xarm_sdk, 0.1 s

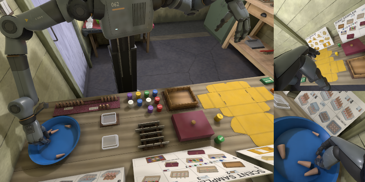R 409 -585 842, -1 0 -100, 100 3 -1, 2, tips 17 33 123, 25 60 125, 6 43 70, -13 40 63. L 371 420 1226, 1 0 -100, -98 -17 -1, 96, tips 17 13 122, 29 -106 123, 6 -107 125, -18 -107 121. Base. Camera 796 -207 1551, -59 21 -78, 35 94 -1
right.set_servo_cartesian([408.5, -585.5, 842.4, -179.4, -0.3, 91.7])
right.set_gripper_position(16)
right.move_thumb(17.1, 33.2, 123.2)
right.move_index(24.6, 59.6, 124.6)
right.move_middle(5.6, 43.5, 70.0)
right.move_ring(-13.2, 40.4, 62.8)
left.set_servo_cartesian([371.0, 420.5, 1225.9, -179.5, 0.0, -80.0])
left.set_gripper_position(850)
left.move_thumb(16.9, 12.6, 122.0)
left.move_index(29.1, -106.0, 123.5)
left.move_middle(5.6, -106.9, 124.6)
left.move_ring(-18.0, -107.0, 121.0)
base.move(0.0, 0.0, 0.0)

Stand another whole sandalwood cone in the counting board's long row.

right.set_servo_cartesian([407.9, -586.3, 852.3, -179.4, -0.3, 91.7])
right.set_gripper_position(5)
right.move_thumb(17.8, 36.0, 122.6)
right.move_index(24.8, 57.3, 123.9)
right.move_middle(5.6, 43.5, 69.8)
right.move_ring(-13.2, 40.4, 62.7)
left.set_servo_cartesian([371.1, 420.3, 1226.0, -179.5, 0.0, -80.0])
base.move(0.0, -0.1, 0.0)
